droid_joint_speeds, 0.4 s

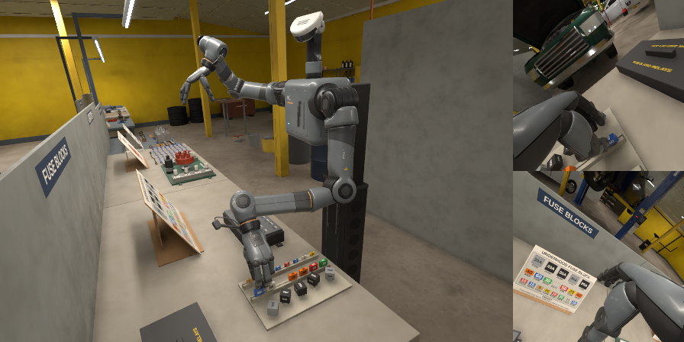R joints 71 71 -27 109 -104 101 -133, 505 -160 547, 0 0 -100, 100 0 0, 96, tips 17 -13 122, 29 106 123, 6 107 125, -18 107 121. L joints 1 15 -5 93 -23 -102 101, 448 431 80, 0 4 -100, 18 -98 -4, 21, tips 17 -28 123, 25 -65 124, 6 -65 124, -13 -41 66. Torso joints 802. Base. Camera 587 1027 626, -24 -91 -33, -96 28 -6

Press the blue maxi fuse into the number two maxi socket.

[0.00, -0.01, -0.01, -0.01, -0.01, 0.00, 0.00, 0.00, 0.000, 0.000, 0.000, 0.000, 0.000, 0.000, 0.000, 0.000, 0.000, 0.000, 0.000, 0.000, 0.01, -0.01, 0.00, -0.06, 0.00, 0.02, 0.04, 0.78, 0.000, 0.000, 0.000, 0.000, 0.000, 0.000, 0.000, 0.000, 0.000, 0.000, 0.000, 0.000, 0.000, 0.000, 0.000, 0.000]
